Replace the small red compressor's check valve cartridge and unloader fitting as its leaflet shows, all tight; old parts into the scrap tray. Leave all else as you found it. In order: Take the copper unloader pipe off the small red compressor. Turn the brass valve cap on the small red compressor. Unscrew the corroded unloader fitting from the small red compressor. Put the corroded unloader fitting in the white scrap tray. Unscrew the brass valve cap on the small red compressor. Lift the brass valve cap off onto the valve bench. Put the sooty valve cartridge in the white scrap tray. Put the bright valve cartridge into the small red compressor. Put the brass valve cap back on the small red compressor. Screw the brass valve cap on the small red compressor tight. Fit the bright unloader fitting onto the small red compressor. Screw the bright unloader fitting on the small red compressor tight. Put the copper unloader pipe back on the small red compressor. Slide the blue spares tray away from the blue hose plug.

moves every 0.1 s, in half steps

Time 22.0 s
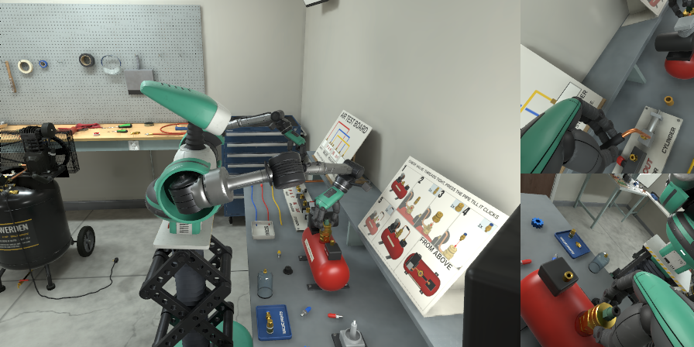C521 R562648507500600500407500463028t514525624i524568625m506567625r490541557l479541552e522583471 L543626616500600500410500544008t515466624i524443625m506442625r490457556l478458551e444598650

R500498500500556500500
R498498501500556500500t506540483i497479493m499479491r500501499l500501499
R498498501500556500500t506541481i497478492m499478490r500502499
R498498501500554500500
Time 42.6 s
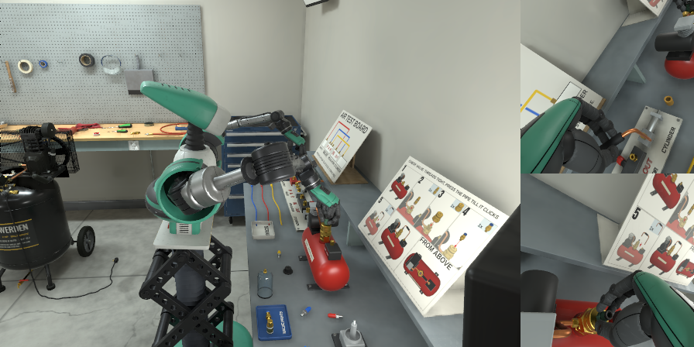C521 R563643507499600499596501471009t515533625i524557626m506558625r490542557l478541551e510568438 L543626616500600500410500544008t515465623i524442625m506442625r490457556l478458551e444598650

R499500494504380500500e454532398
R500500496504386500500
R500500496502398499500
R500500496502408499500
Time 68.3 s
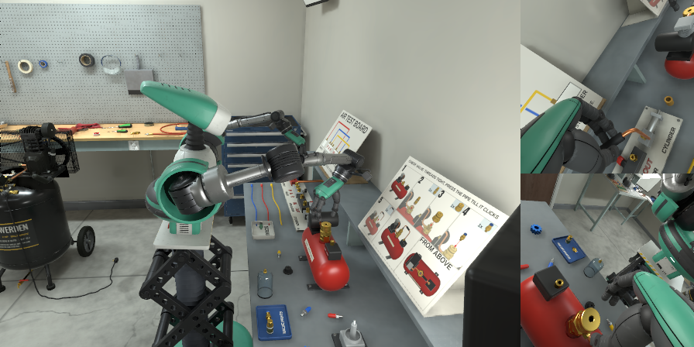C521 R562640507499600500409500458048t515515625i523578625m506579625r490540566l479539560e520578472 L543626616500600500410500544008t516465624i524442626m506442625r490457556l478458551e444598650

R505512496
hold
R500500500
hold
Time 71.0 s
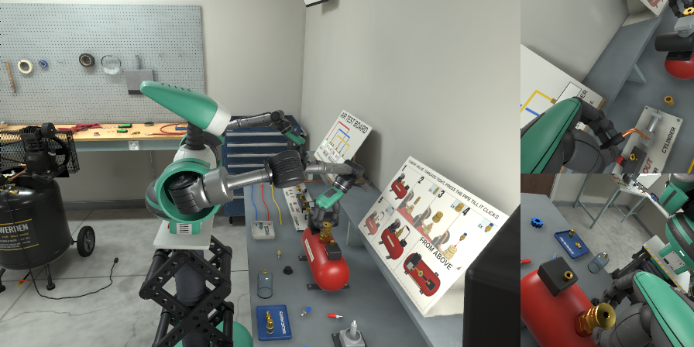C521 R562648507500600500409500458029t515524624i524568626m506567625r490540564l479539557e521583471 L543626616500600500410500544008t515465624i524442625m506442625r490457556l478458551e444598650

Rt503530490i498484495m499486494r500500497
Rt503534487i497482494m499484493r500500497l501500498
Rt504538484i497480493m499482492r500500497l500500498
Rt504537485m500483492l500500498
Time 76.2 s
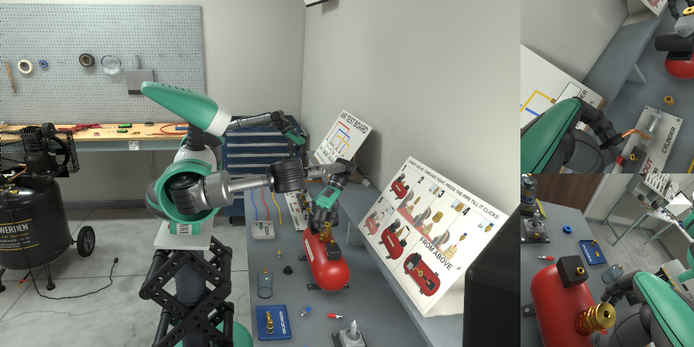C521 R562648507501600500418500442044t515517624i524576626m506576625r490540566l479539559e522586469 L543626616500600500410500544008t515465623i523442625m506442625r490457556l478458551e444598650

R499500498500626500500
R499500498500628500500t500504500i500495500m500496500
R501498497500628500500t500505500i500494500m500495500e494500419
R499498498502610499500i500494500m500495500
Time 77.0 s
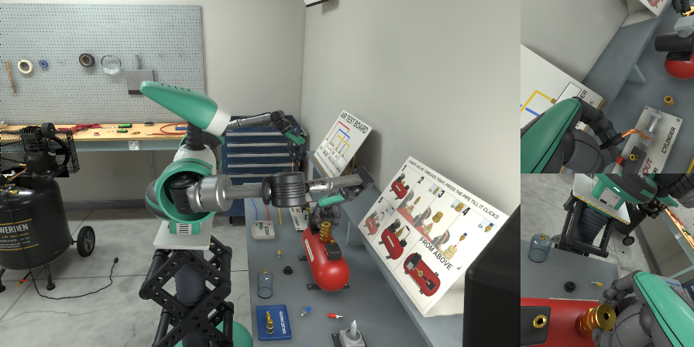C521 R562648507500600499410500543032t515521625i524567626m506568626r490540566l479539559e521589451 L543626616500600500410500544008t515465623i523442625m506442625r490457556l478458551e444598650

Rt502522494i498489496m499491496r500500498l500501498
Rt503538486i497481493m499484493r500500497l501500497
R500500500500482500500t504539484i497480493m499483493l501501497
R501500502500436500500t503534488i497481494m500485494r500500497l501501498
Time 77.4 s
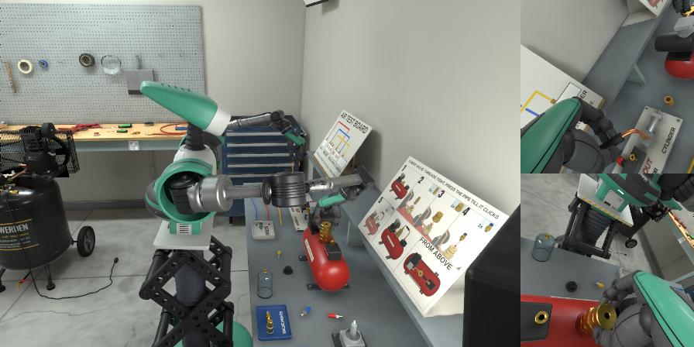C521 R562648506500600500406500535028t515525624i524567625m505568625r490540563l479540556e522589452 L543625616500600501410500544008t515465623i523442625m506442625r490457556l478458551e444598650

R501500502500394500500t503529490i498483495m500486495r500500497l501500498
R499500503500374500500t502527491i498484495m500488495l500500498
R499500503500372500500t501525492i498485495m500488496r500500497l500500498e500484564
R498498501500372500500t501524493i498485496m500489497l500500498
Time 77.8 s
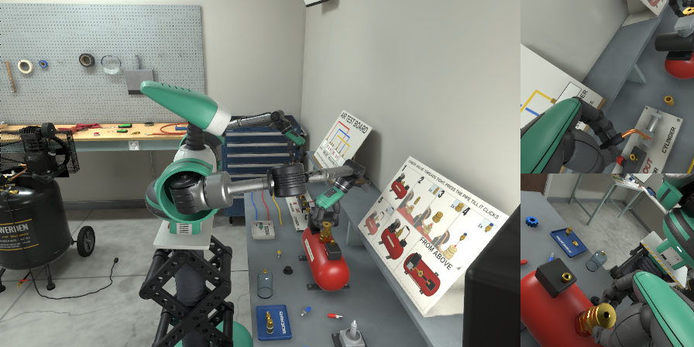C521 R562648506500600500412501453028t516524624i524567626m506568625r490540560l479540554e523589467 L543626616500600500410500544008t515465623i523442625m506442625r490457556l478458551e444598650

R500498500500370500500t500523493i498486496r500501497l500501498
R500498500500370500500t500522493m500490496l500501498 Lt503488496i500506498m499506498
R500500500500370500500e488450479
R500500500500370500500t500521494m500490496r499501499l500501499
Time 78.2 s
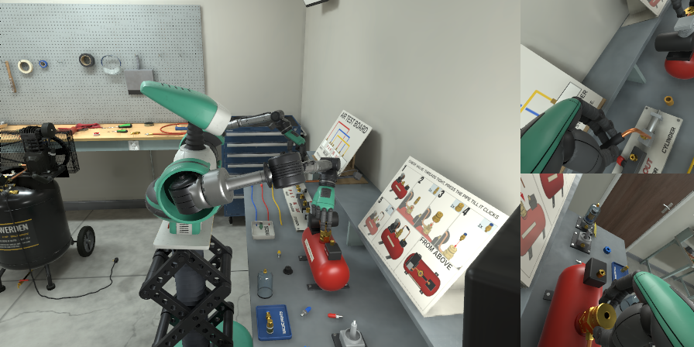C521 R563648507500600501482501402028t515524624i524567626m506568625r491541557l479541552e521581466 L543626616500600500410500544008t516465624i524442625m506442625r490457556l478458551e444598650

R500500500500370500500
R500500500500372500500
R498500501500372500500t501521494i498487496r500501499
R497500499502372499500
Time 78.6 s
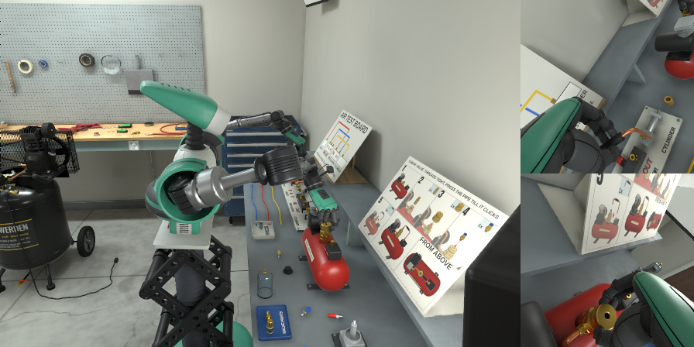C521 R563648507500600500574500432028t514524624i524567625m506568625r490542556l478542551e516572448 L543626616500600500410500544008t516465624i524442625m506442625r490457556l478458551e444598650

R497500499503372501500
R497500499503372501500e455500391
R497500499503374501500
R497500499503378501500m500491497
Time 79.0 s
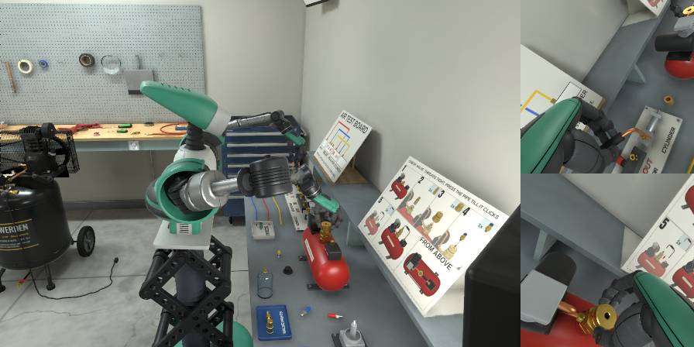C521 R563648507500600499600500503028t514524624i525567625m506568625r490542556l478542551e509573432 L543626616500600500410500544008t516465624i524442625m506442625r490457556l478458551e444598650

R497500499503384501500t502521494
R499500498502398499500e469526446
R499500498503412501500
R499500498503422501500t501517496i498490498m500492498
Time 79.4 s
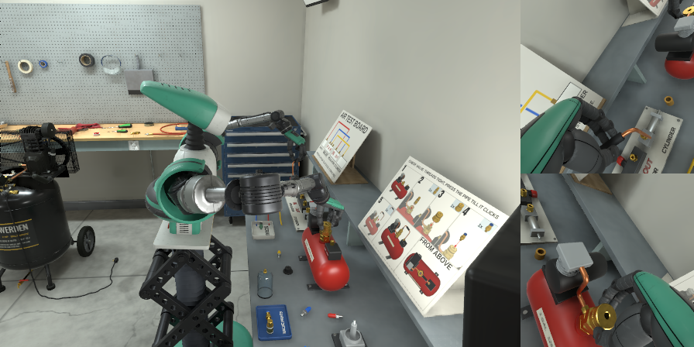C521 R563648507500600499575501566029t515524624i525567625m506568625r490542556l478542551e503578421 L543626616500600500410500544008t516465624i524442625m506442625r490457556l478458551e444598650

R499500498503450501500t500507499i499496499m500497499
R499500498503480501500t500499500i500501500m500501500
Rt500499500i500501500
R499500498501506502500t500498500i500501500m500502500
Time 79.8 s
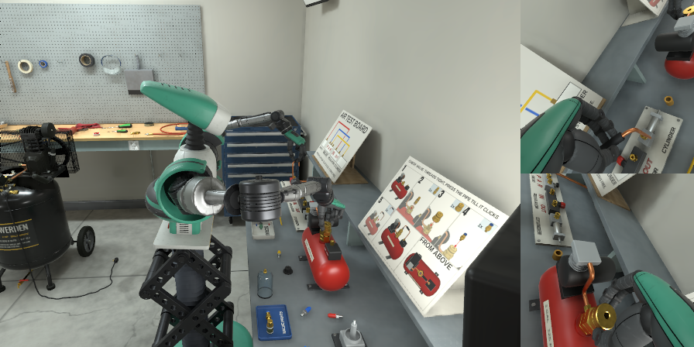C521 R563648506500600500564500577032t515522624i525569626m506570625r490542556l478542551e503581419 L543626616500600500410500544008t516465624i524442625m506442625r490457556l478458551e444598650

R499500498500532500500t500498500i500502500m500502500
R500500500500560500500t500495500i500506500m500505500r500500501l500500501e505498506
R500500500500578500500i499508499m500507500r500500503
R500500500498592501500m500505500r500499503l501498505 Lt501488496m500505498
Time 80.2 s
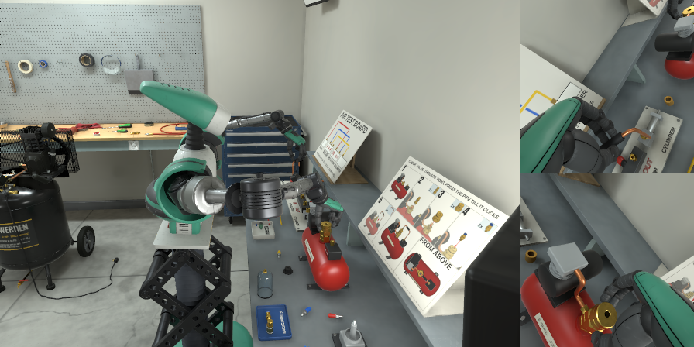C521 R562648506499600500590500544043t515518624i524576625m506576625r490542558l478542552e504580420 L543625616500600500410500544008t516465624i524442625m506442625r490457556l478458551e444598650

R501498502497606499500i499502500m500502500r500498507l500499503
R502498504497618499500l501497504
R501498502497624499500r500500504l501498503
R501500502497628499500r500500502l501499504
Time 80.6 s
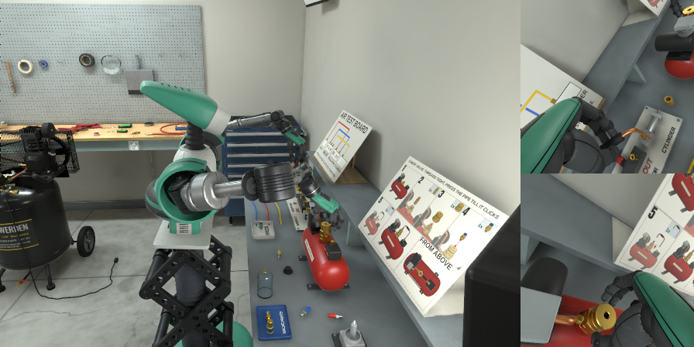C521 R563648506500600501589500454045t515517624i524576626m506577625r490541564l479538558e514576439 L543626616500600501410500544008t516465623i524442625m506442625r490457556l478458551e444598650

R498500501496628500500r500500502l500500502e545498614
R498498501496628502500
R498498501496628502500l500500501e526504605
R498498501498628501500
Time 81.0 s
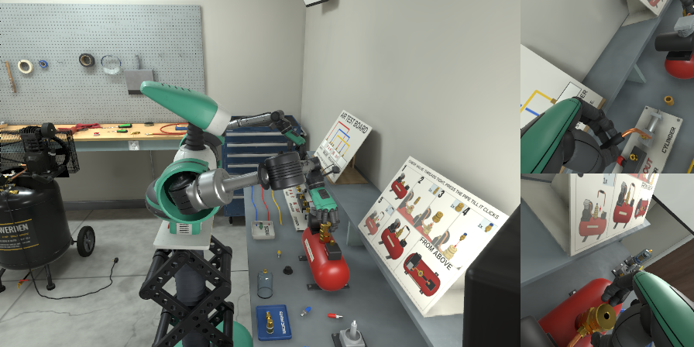C521 R563648506501600500531500405045t515517624i524576626m506577625r490540566l479539559e519577455 L543626616500600501410500544008t516465623i524442625m506442625r490457556l478458551e444598650

R499498503498628501500e516524578
R496500502499628503500
R498500501498628501500
R498502501500628500500e510540526
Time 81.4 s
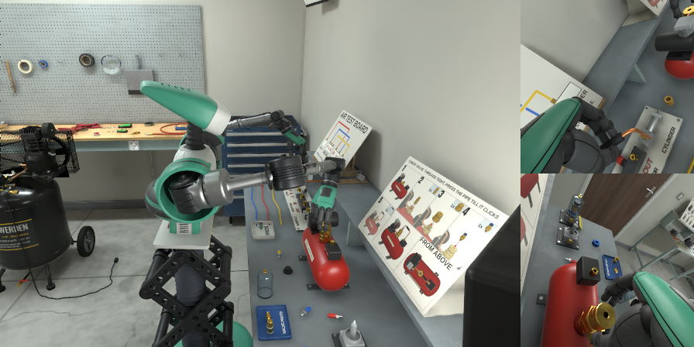C521 R562648507500600500445500416045t515517624i524576626m506577625r490540566l479539560e522584467 L543626616500600500410500544008t516465623i524442625m506442625r490457556l478458551e444598650

R500500500500626500500
R499500498500626500500
R499500498500626500500t500501500i500499500e503520459
R501500497500628500500t500505500i500494500m500495500
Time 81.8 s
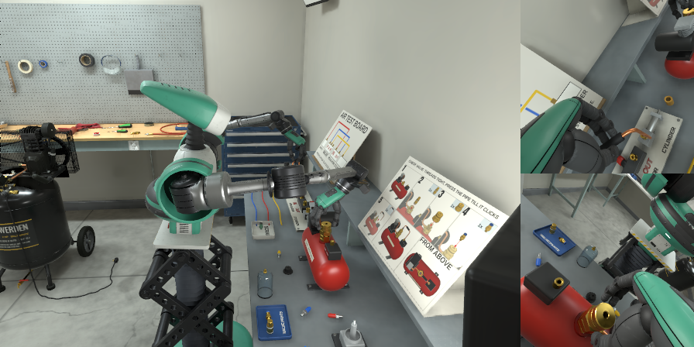C521 R562648507500600499401500489044t515517624i524576626m506577625r490540566l479539560e523589465 L543626616500600500410500544008t516465623i524442625m506442625r490457556l478458551e444598650

R501500497500628500500
R499498498502598499500t500505500i500494500m500495500e487488418
R499496498502550499500t500504500i500494500m500495500
Rt500504500i500494500m500495500
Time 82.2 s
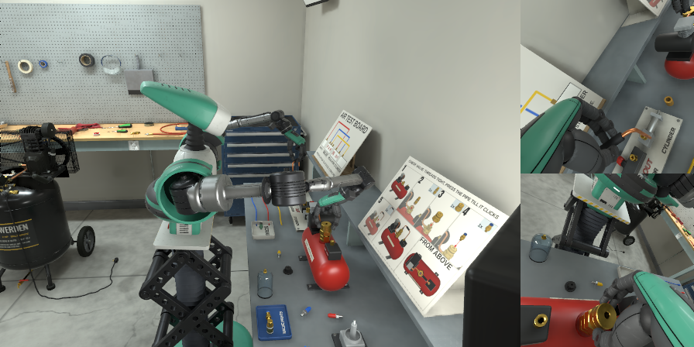C521 R562648506500600499410500543033t515522625i524569626m506570626r490540566l479539560e521588452 L543625616500600501410500544008t516465623i524442625m506442625r490457556l478458551e444598650

Rt500499500i500499500m500495500
Rt501506499i500496499m500498499l500501499
R500500500t501515497i499493498m500495498r500500497l500501498
Rt502523494i498489497m500492496l501500497
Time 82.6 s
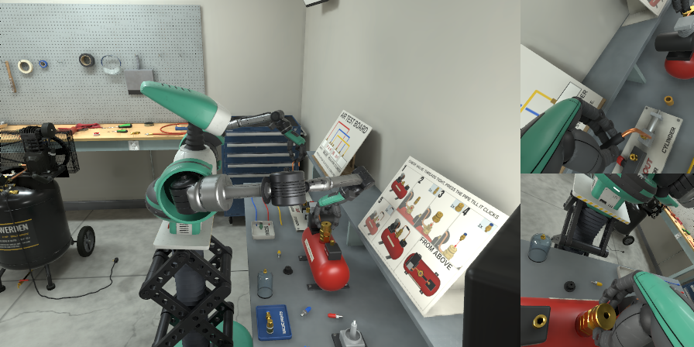C521 R562648506500600500410500543030t515523624i524568626m506569625r490540564l478539558e521588452 L543626616500600500410500544008t516465623i524442625m506442625r490457556l478458551e444598650

R500500500502468499500i498489497m499491497r500500497l501501497
R500500500502420499500t502519495r500500497
R499500503500384500500t502516496m500492497r500500497l501500498
R499498503498374501500t501518495i499488497m500491497r500500497l500500498
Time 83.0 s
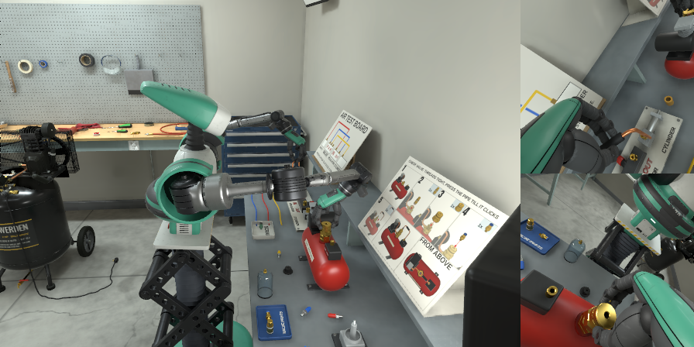C521 R562648507500600501401500488029t516524624i524568626m506568625r490540561l479540555e523589461 L543626616500600500410500544008t516465623i524442625m506442625r490457556l478458551e444598650

R498498501498372501500t500521495i499487497m500491497r500500497l500500498
R500498500500370500500t499522494l500500498e496470535
R500498500500370500500m500491497r500501497l500501498
R500498500500370500500i498487496l500501498
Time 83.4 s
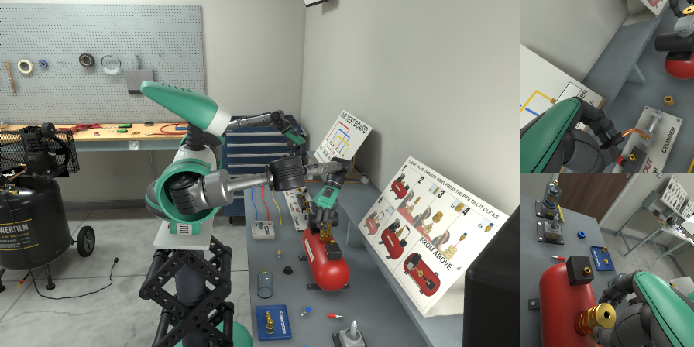C521 R562648507500600501447500415029t515524624i525568626m506568625r490541558l479541552e522585469 L543626616500600500410500544008t516465623i524442625m506442625r490457556l478458551e444598650

R500500500500370500500
R500500500500370500500r499501499l500501499
R500500500500372500500e480452441
R499500498502372499500
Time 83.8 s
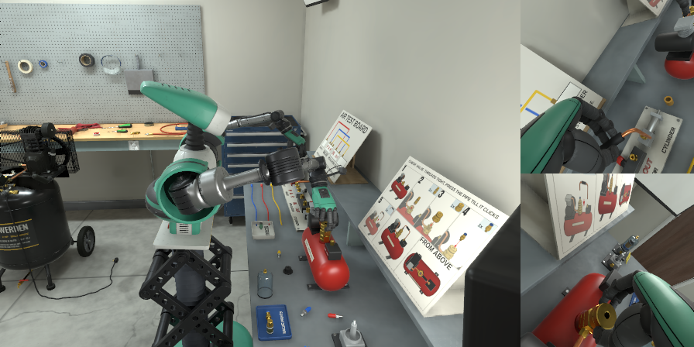C521 R563648507500600500533500406029t515524624i524567626m506568625r490542556l478542551e520576460 L543625616500600500410500544008t516465623i524442625m506442625r490457556l478458551e444598650

R499500498502372499500r500502499
R499500498502372499500
R499500498500372500500e460490397
R499500498501372502500
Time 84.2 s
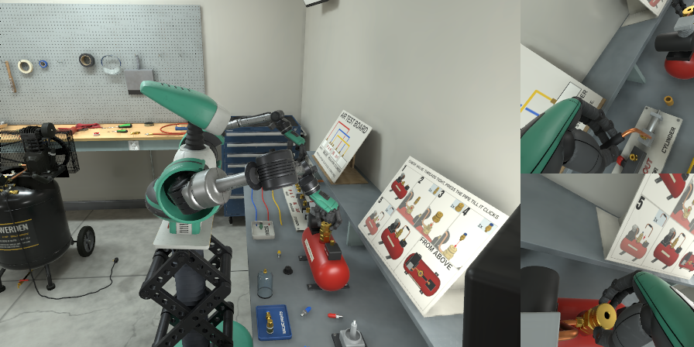C521 R563648507500600499594500467029t515524624i524567625m506568625r490543556l478542551e513572441 L543626616500600500410500544008t516465623i524442625m506442625r490457556l478458551e444598650

R499500498503376501500
R499500498503382501500
R499500498504392498500e460524430
R499500498504404500500
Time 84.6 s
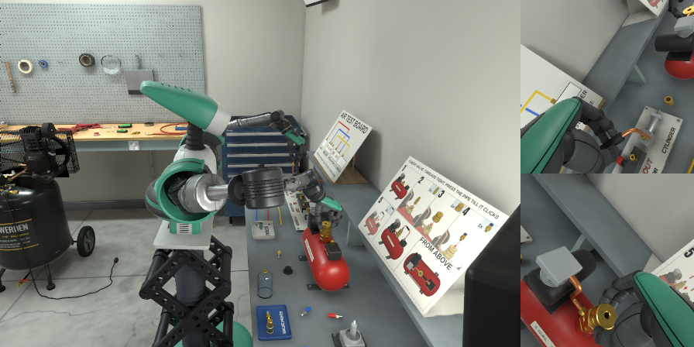C521 R563648506500600499589500545029t515524624i524568626m506568625r490543556l478542551e505576424 L543626616500600500410500544008t516465623i524442625m506442625r490457556l478458551e444598650

R500500500503416501500
R500500500503428501500t501515496i498491498m500493498
R502500499503456501500t500505499i500497499m500498499
Rt500499500i500501500m500501500
